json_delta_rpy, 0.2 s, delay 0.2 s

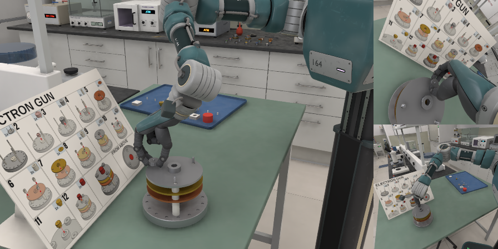R 561 -34 116, 0 1 -100, 64 -77 -1, 16, tips 18 32 123, 23 63 124, 6 64 123, -10 40 63, -21 39 57. Base. Camera 805 634 523, -40 -82 -41, -90 44 -1

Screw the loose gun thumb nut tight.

{"arm": {"rotation": {"roll": 0.1, "pitch": -0.2, "yaw": 20.4}, "grip": 0.38, "thumb": {"thumb_x": -1.0, "thumb_y": -1.9, "thumb_z": 0.1}, "index": {"index_x": 0.2, "index_y": 1.2, "index_z": 0.0}, "middle": {"middle_x": 0.0, "middle_y": 1.1, "middle_z": 0.5}}}
